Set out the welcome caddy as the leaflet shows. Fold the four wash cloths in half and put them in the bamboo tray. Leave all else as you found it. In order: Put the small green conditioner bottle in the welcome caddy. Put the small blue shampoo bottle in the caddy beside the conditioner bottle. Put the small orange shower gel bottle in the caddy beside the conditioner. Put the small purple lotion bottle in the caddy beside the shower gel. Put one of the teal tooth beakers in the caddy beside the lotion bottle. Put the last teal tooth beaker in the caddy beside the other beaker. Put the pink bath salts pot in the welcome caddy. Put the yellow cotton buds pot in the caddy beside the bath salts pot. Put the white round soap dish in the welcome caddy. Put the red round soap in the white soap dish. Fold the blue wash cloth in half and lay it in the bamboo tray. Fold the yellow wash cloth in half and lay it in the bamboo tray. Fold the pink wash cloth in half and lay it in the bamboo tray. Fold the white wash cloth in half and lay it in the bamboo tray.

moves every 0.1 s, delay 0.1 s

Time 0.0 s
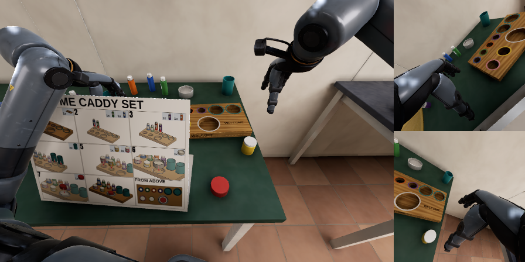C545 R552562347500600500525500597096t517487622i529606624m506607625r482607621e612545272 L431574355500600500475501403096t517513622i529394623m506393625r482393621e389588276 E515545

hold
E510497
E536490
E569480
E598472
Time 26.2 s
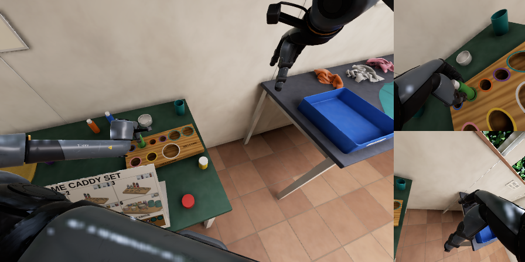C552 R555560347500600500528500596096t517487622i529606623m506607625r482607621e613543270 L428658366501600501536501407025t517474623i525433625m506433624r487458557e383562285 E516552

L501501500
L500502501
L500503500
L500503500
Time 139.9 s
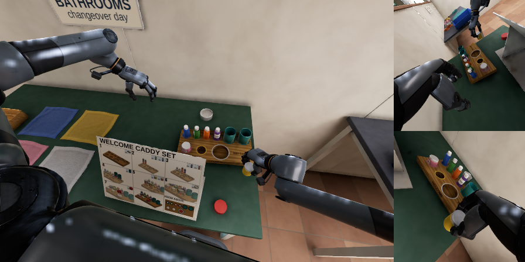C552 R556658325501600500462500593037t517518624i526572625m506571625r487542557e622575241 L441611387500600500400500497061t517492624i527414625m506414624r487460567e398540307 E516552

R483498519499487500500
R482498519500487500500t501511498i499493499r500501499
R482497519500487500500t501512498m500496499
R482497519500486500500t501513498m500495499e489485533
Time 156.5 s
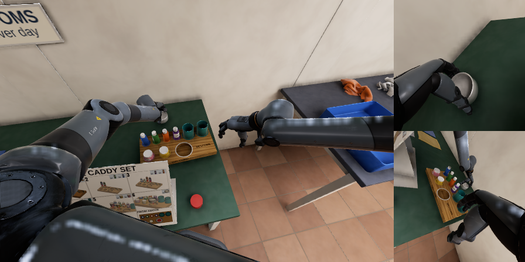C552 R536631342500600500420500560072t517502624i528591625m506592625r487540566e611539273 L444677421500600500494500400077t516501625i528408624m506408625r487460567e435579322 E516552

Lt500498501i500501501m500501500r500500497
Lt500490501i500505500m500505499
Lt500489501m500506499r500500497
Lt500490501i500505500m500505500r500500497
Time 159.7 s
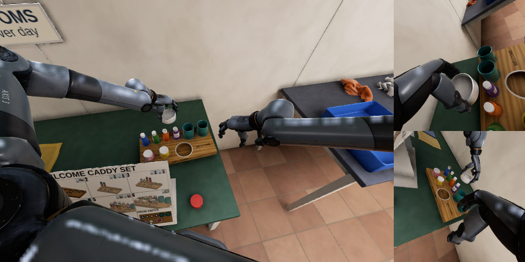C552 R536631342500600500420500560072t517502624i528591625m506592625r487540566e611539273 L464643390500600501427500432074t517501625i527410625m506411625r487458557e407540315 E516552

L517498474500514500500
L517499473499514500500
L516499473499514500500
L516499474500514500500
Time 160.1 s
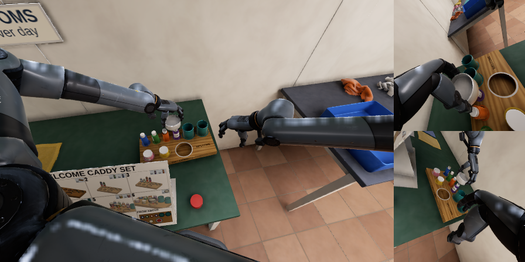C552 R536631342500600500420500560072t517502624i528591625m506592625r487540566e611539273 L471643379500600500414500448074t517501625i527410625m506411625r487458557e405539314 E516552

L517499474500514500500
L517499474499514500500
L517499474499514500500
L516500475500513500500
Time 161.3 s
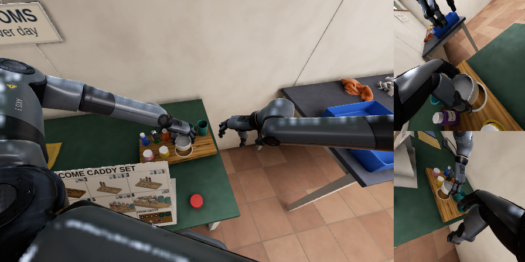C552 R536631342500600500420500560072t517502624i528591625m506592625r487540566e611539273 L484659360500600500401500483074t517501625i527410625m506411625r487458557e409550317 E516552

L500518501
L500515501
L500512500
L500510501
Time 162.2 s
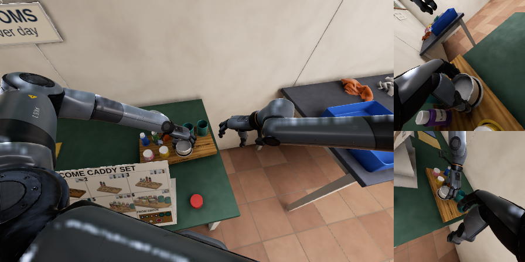C552 R536631342500600500420500560072t517502624i528591625m506592625r487540566e611539273 L484667360500600501401500483074t517501625i527410625m506411625r487458557e411557318 E516552

L499501498
L500501498
L500501498
Lt499489501i500506500r500499499
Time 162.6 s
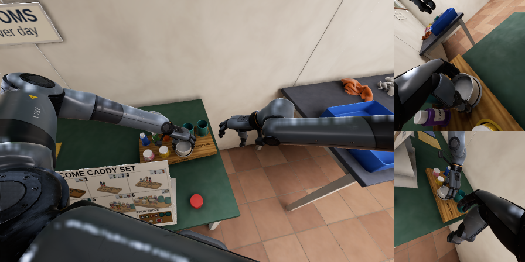C552 R536631342500600500420500560072t517502624i528591625m506592625r487540566e611539273 L484668360500600501401500483074t517501625i527410625m506411625r487458557e411557318 E516552

hold
hold
L501499500500500499500
L501500500
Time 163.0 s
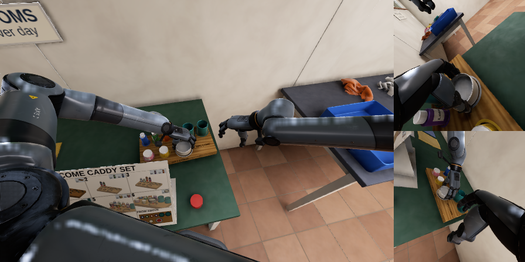C552 R536631342500600500420500560072t517502624i528591625m506592625r487540566e611539273 L484668360500600501401500483073t516501624i527411625m506411625r486457556e411557318 E516552

L500501500t501489501i500506500m500506499
L501501500
L501502500
L500503500
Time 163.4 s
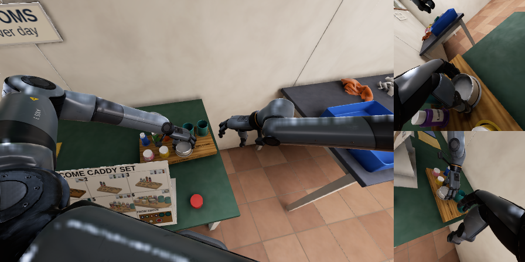C552 R536631342500600500420500560072t517502624i528591625m506592625r487540566e611539273 L484669360501600500401501483073t516501624i527411625m506411624r486457556e411558318 E516552

L500504500
L500505499
L500505499
L500504500t502488501i500505500
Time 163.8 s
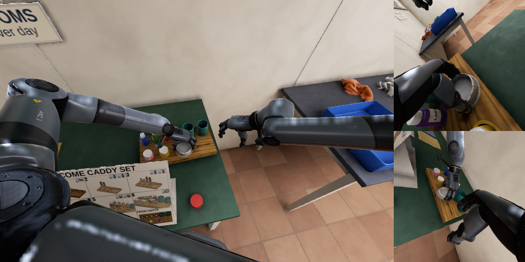C552 R536631342500600500420500560072t517502624i528591625m506592625r487540566e611539273 L484671360501600500401501483073t516501624i527411625m506411624r486457556e411560318 E516552

hold
hold
hold
L499501499
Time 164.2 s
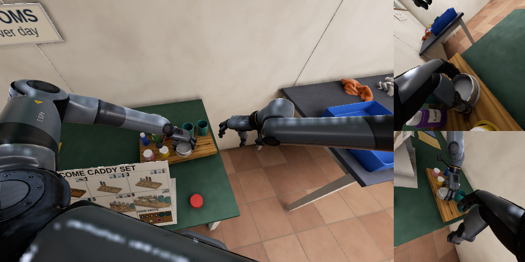C552 R536631342500600500420500560072t517502624i528591625m506592625r487540566e611539273 L484671360501600501401501483074t516501624i527411625m506411624r486457556e411561318 E516552

L499500499t501491501i500504500m500503500
Lt500497500i500501500m500501500e503496502
Lt500501500i500499500m500499500
Lt500502500i500499500
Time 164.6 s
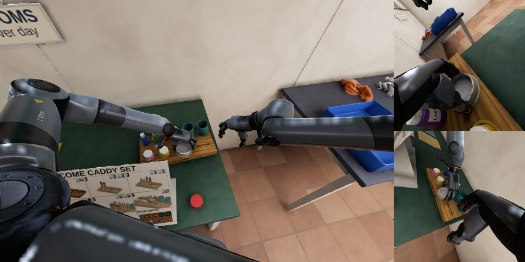C552 R536631342500600500420500560072t517502624i528591625m506592625r487540566e611539273 L484672360501600501401501483075t516502624i528410625m506410624r486457556e412561318 E516552

Lt500502500i500498500m500498500
Lt500502500i500498500m500497500
Lt500506499i501493500m500492500r500501502
Lt500507498i501491500m500487500r500501505
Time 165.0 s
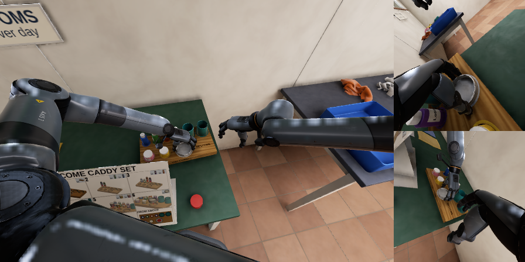C552 R536631342500600500420500560072t517502624i528591625m506592625r487540566e611539273 L484672360501600501401501483080t516504624i528408625m506409624r486457556e412561318 E516552

Lm500487500r500501505
Lt501502500m500490500r500501505
Lt501499500m500497500r500501505
Lt500498501m500503500r500501504
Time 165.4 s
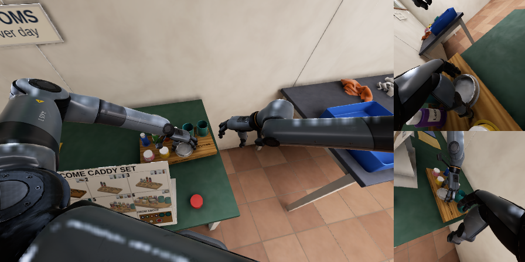C552 R536631342500600500420500560072t517502624i528591625m506592625r487540566e611539273 L484672360501600501401501483096t517510622i529399625m506394624r487459563e412561318 E516552

L500499500t500498501m500505501r500501503
hold
hold
L500495500m500501500
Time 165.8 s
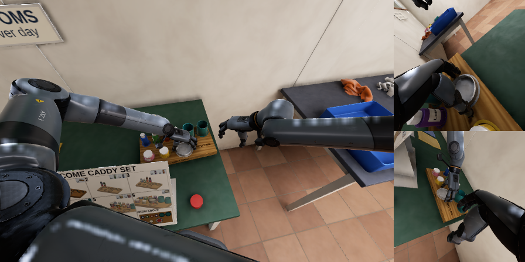C552 R536631342500600500420500560072t517502624i528591625m506592625r487540566e611539273 L484672360501600501401501483093t517508623i529399625m506398625r487460566e412560318 E516552

L500490500
L500485500
L500481499
L500476499
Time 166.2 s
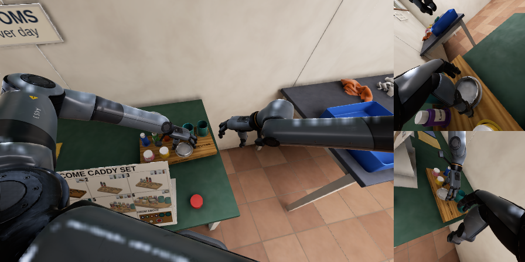C552 R536631342500600500420500560072t517502624i528591625m506592625r487540566e611539273 L484666360501600501401501483092t517508623i529399625m506399625r487460566e410556318 E516552

L500473500
L500469500
L499466500
L496466500e489479491
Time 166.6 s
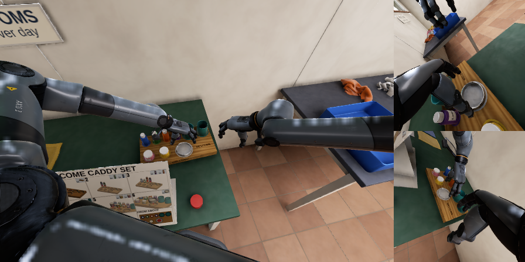C552 R536631342500600500420500560072t517502624i528591625m506592625r487540566e611539273 L484653360501600501401501483092t517508623i529399625m506399625r487460566e406547315 E516552

L490469500i500501500e487480488
L480474500500499500500
L472480500500497500500
L467483501500497500500t500499500m500501500
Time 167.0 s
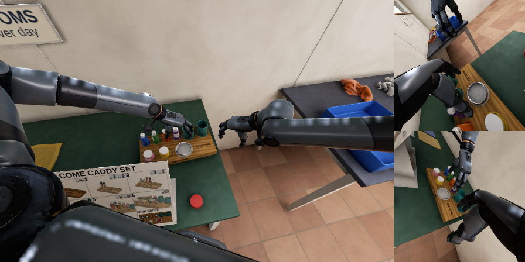C552 R536631342500600500420500560072t517502624i528591625m506592625r487540566e610539273 L477642360501600501402501482092t517508623i528400625m506399625r487460566e401541311 E516552

L464485501499497500500m500499500
L462485501499497500500t500496501i500503501m500502500
L463485501t500499500i500501500m500500499
L463485501500498500500m500502500
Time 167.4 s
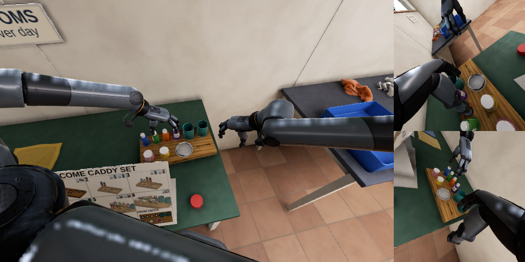C552 R536631342500600500420500560072t517502624i528591625m506592625r487540566e611539273 L462636360501600501403501477088t517505624i528401625m506400625r487460566e393538301 E516552

L464485501500497500500i500499500
L463486501499497501500
L463486501499497501500
L464485501500497500500t500495501i500503500m500502500r500500499
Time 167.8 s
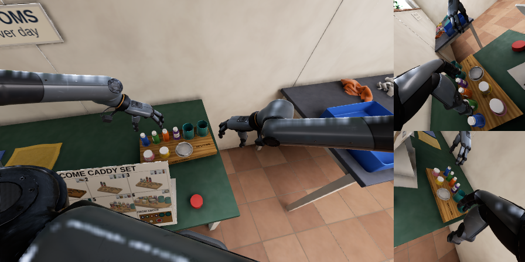C552 R536631342500600500420500560072t517502624i528591625m506592625r487540566e611539273 L446629361500600501404500474088t517506624i528401625m506401625r487460566e388534292 E516552

L464485501500497500500t500499500i500501500m500501500r500500501
L464485501500497500500t500498500i500499500m500501500r500500501
L464486501499497500500t500494501i500501500m500503500r500500499
L465487501499497500500t499500500i500500499m500501500r500499500
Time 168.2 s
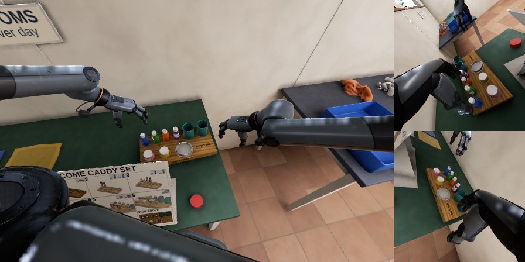C552 R536631342500600500420500560072t517502624i528591625m506592625r487540566e611539273 L428622361501600501405501469083t517502624i528402625m506403625r487460567e385530283 E516552

L466487501t500496500i500502500m500503500r500500499
L470488501500498501500t500503499i500499500m500499500r500500501
L474489501500498501500t500503499i500501500m500499500
L477490501500498500500
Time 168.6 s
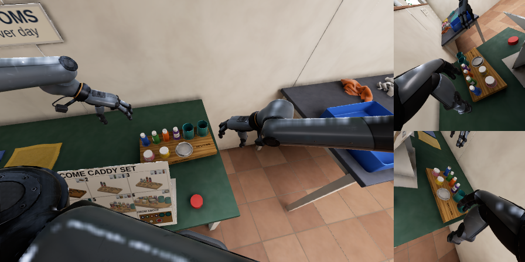C552 R536631342500600500420500560072t517502624i528591625m506592625r487540566e611539273 L415617361500600501406500466082t517502624i528403625m506404625r487460567e384528278 E516552

L480492500500498500500t500501500
L485494500
L489496500
L494497500
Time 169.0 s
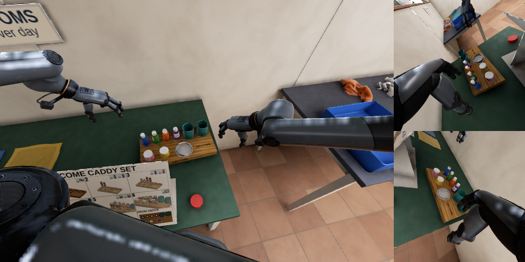C552 R536631342500600500420500560072t517502624i528591625m506592625r487540566e611539273 L409614361500600501407500464083t517503624i528404625m506403625r487460567e383527277 E516552

L498499500
hold
hold
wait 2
R497502496
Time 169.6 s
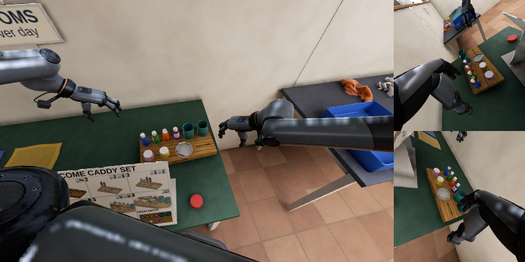C552 R536631342500600500420500560072t517502624i528591625m506592625r487540566e611539273 L408614362500600501407500464083t517503624i528404625m506403625r487460567e383527277 E516552

R495504491
R493506487500499500500
R490508484
R487510480500499500500
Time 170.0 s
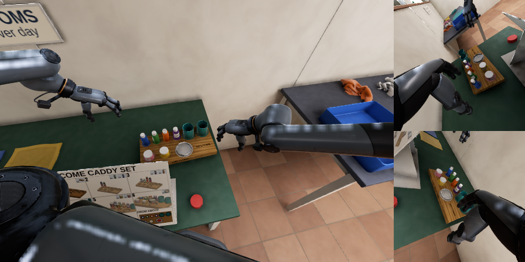C552 R533633338500600500419500559072t517502624i528591625m506592625r487540566e612541272 L408614361500600501407500464083t517503624i528404625m506403625r487460567e383527277 E516552

R486512476500499500500
R485513474500499500500
R483514472500499500500
R483514472500498500500
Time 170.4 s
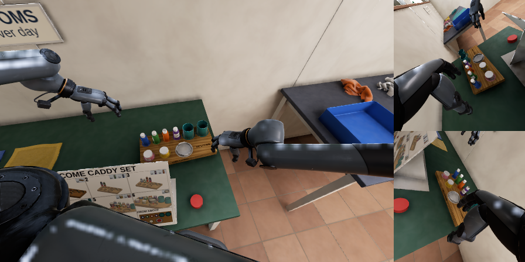C552 R527638328500600500418500558072t517502624i528591625m506592625r487540566e614549270 L408614361500600501407500464083t517503624i528404625m506403625r487460567e383527277 E516552

R483514473
R483513474500499501500
R483514473500499501500
R483515474500499500500
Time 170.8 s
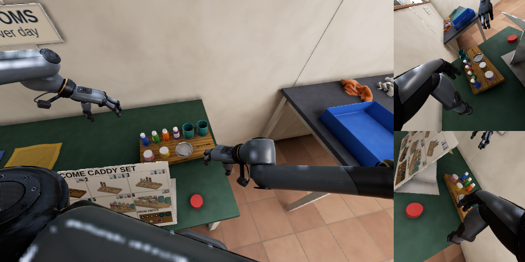C552 R519644316500600500417500556072t517502624i528591625m506592625r487540566e615560267 L408614362500600501407500464083t517503624i528404625m506403625r487460567e383527277 E516552

R481515475500499500500m500499500
R480516477500499500500t500503500m500498500e492526499
R479518479t500501500m500499500e490526500
R479518481t500502500m500499500e489526500
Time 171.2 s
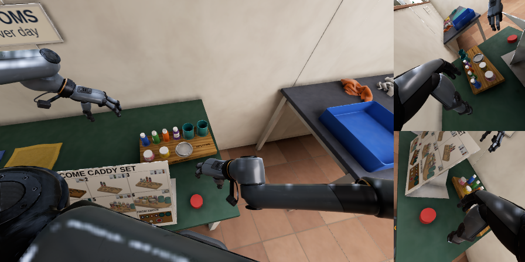C552 R510652305500600500417500555070t517504624i528591625m506590625r487540566e611574266 L408614362500600501407500464083t517503624i528404625m506403625r487460567e383527277 E516552

R480517482t500499500m500501500
R483515484
R486512487m500500499
R489510490t500503500m500498500
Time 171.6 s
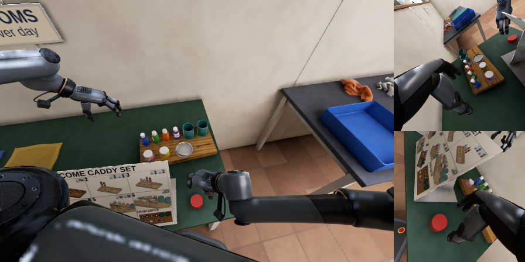C552 R502658298500600500417500555071t517503624i528591625m506591625r487540566e607584265 L408614362500600501407500464083t517503624i528404625m506403625r487460567e383527277 E516552

R492507492t500500499m500499500
R496504496t500502500m500499500
Rt500499500m500501500
R500500500t500499500
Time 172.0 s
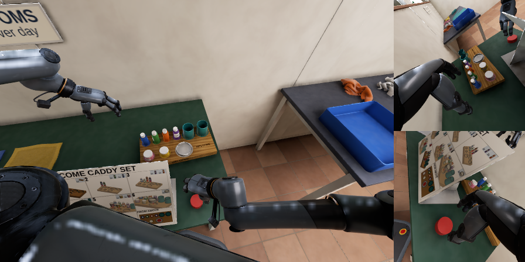C552 R500660296500600500417500555069t517504624i528591625m506589625r487540566e605587265 L408614362500600501407500464083t517503624i528404625m506403625r487460567e383527277 E516552

hold
R500501500
R500506499
R500512499
R500519499
R499523499
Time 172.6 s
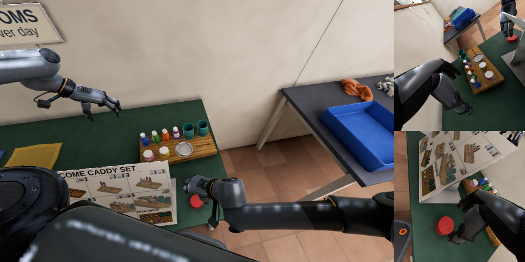C552 R500663296500600500417500555071t517503623i528591625m506590625r487540566e605588264 L408614362500600501407500464083t517503624i528404625m506403625r487460567e383527277 E516552

R499524499
R499524499
R499521499e494510496
R500516499e496507497
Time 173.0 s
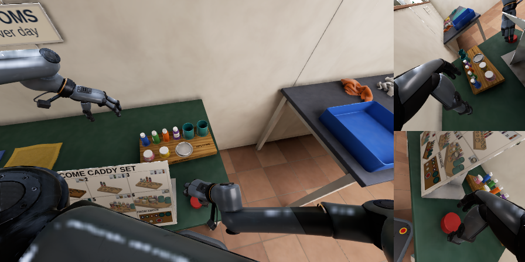C552 R499673296500600500417500555071t517503623i528591625m506590625r487540566e602594261 L408614362500600501407500464083t517503624i528404625m506403625r487460567e383527277 E516552

R501508499e498504498
Re499501499
R500500500
L500500500
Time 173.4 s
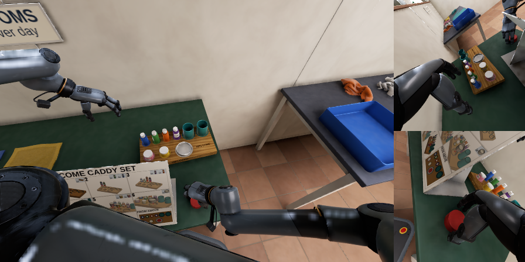C552 R499677295500600500417500555071t517503623i528591625m506590625r487540566e601596260 L408614362500600501407500464083t517503624i528404625m506403625r487460567e383527277 E516552

Rt500503500i500499500m500497500
Rt500509500i499494500m500492500
Rt500512500i499490500m500488500
Rt500512500i499490500m500488500
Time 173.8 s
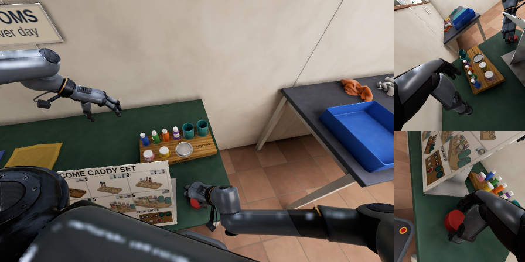C552 R499677295500600500417500555061t517509624i527587625m506585625r487540566e601596260 L408614362500600501407500464083t517503624i528404625m506403625r487460567e383527277 E516552

Rt500509500i499490500m500495500
Rt500496500i500495500m500498500
Rt500499500i500500499
Rt501505499i500499499m500496499r500500499
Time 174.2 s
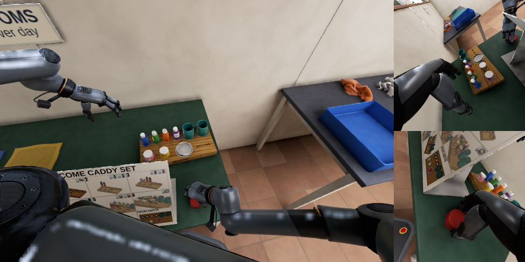C552 R499677295500600500417500555049t516512624i526579625m506578625r487540566e601596260 L408614362500600501407500464083t517503624i528404625m506403625r487460567e383527277 E516552

Rt501510499i500496499m500495499r500500497
Rt501510499
Rt500510499i499493500m500493499r500500497
Rr500500497
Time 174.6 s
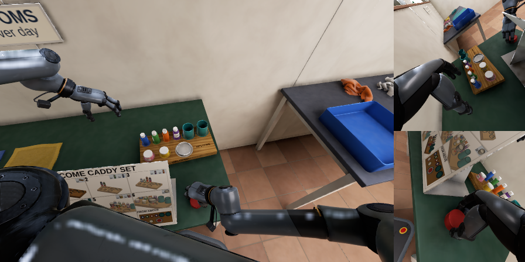C552 R499677295500600500417500555046t517514623i526578624m506577625r487540564e600596260 L408614362500600501407500464083t517503624i528404625m506403625r487460567e383527277 E516552

Rt500511499r500500497
Rt501511499i500495499r500500497
hold
R500499500r500501497
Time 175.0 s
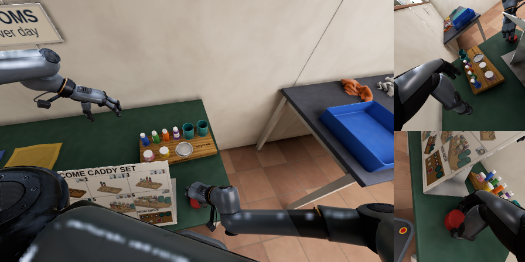C552 R499677295500600500417500555046t516514623i526577625m506576625r487540560e601596260 L408614362500600501407500464083t517503624i528404625m506403625r487460567e383527277 E516552

R500495500
R501490500
R502486500r500501499
R503482500
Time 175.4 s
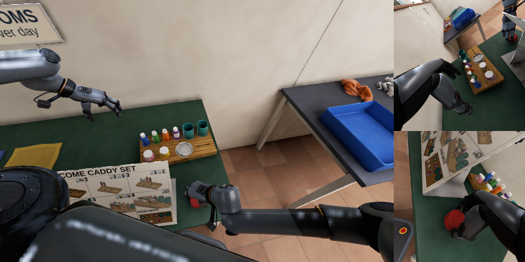C552 R500674295500600500417500555046t516514623i526577625m506576625r487541558e601595261 L408614362500600501407500464083t517503624i528404625m506403625r487460567e383527277 E516552

R503478500
R503475501
R503474504
R502475509501499500500e505481512
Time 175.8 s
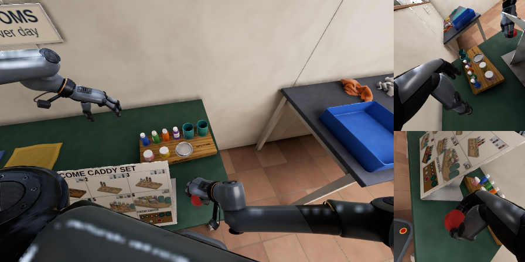C552 R501663296500600500417500555046t516514623i526577625m506576625r487542557e605588263 L408614362500600501407500464083t517503624i528404625m506403625r487460567e383527277 E516552

R501481518501497500500
R499488526500494500500
R498493533499493500500
R497496536500493500500
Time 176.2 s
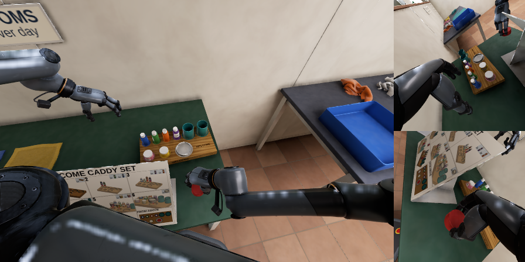C552 R501658304500600501413500550046t516514623i526577625m506576625r487542557e605582269 L408614362500600501407500464083t517503624i528404625m506403625r487460567e383527277 E516552

R497497537500493500500
R496497535500493500500
R497497535500493500500
R497498535500493500500
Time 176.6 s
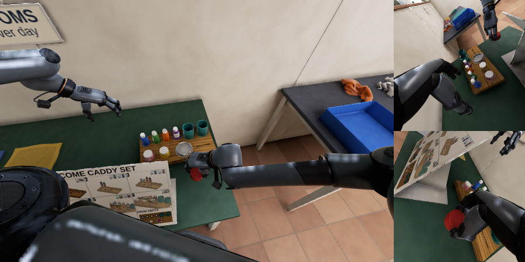C552 R500657320500600500409500541046t516514623i526577625m506576625r487542557e599571281 L408614362500600501407500464083t517503624i528404625m506403625r487460567e383527277 E516552

R495497535500493500500e471465527
R492497534500494500500e463463527
R489499533e457467524
R485500533e456476518
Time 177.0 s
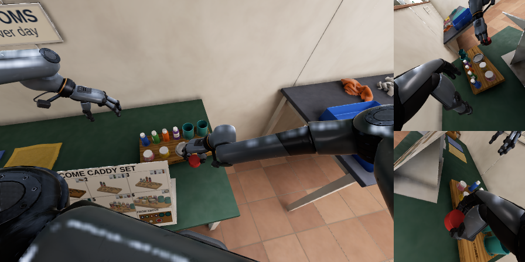C552 R497656335500600500405500532046t516514623i526577625m506576625r487542557e586557292 L408614362500600501407500464083t517503624i528404625m506403625r487460567e383527277 E516552

R482500532e462494512
R481500530e475513505
R482501528500500500500
R484502527
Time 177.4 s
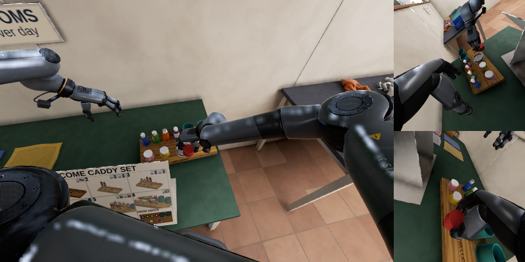C552 R489657350500600500405500532046t516514623i526577625m506576625r487542557e569557298 L408614362500600501407500464083t517503624i528404625m506403625r487460567e384527277 E516552

R486506522
R489508516
R493511510
R497513505
